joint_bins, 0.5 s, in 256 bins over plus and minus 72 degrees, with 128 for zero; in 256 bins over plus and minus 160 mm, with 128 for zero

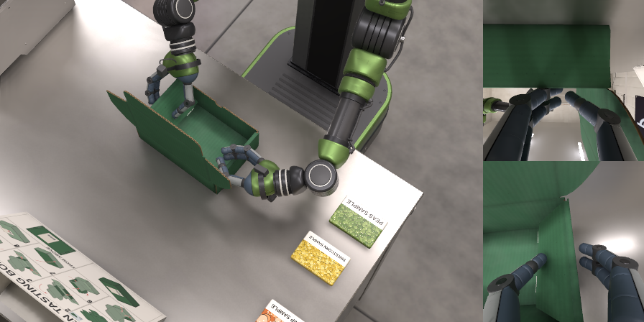R joints -9 -4 98 41 -56 75, 571 -100 56, 63 -2 -78, -4 -100 -1, 49, tips 0 -34 146, 12 32 147, -12 32 146. L joints 13 20 54 86 -63 153, 614 111 95, -4 -95 -31, 99 -7 8, 4, tips 0 11 145, 12 -10 146, -12 -10 147. Torso joints 780. Base. Camera 1179 577 1752, -32 -24 -92, -58 81 -1

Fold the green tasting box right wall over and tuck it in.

132 127 126 132 127 122 98 128 128 128 128 128 128 128 128 128 128 128 128 128 128 128 7 128 128 128 128 128 129 128 128 128 128 128 128 128
